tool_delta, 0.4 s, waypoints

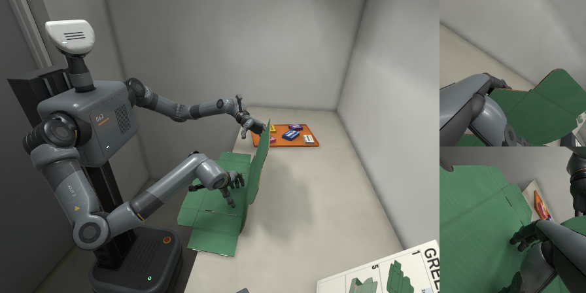R 35 614 634, 36 93 0, 17 -6 98, 79, tips 13 -1 123, 28 95 125, 6 93 125, -17 95 121. L 129 452 777, -19 23 -96, -97 -21 14, 72, tips 17 -2 123, 28 -91 125, 6 -91 125, -16 -88 121. Base. Camera 1483, -1 53 85, 100 3 0

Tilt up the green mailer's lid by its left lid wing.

R504497517501502500499t504501501i500499500m500500500r500500500 L454406472501500498499t500500500i500500500m500501500r500498500 B500500500
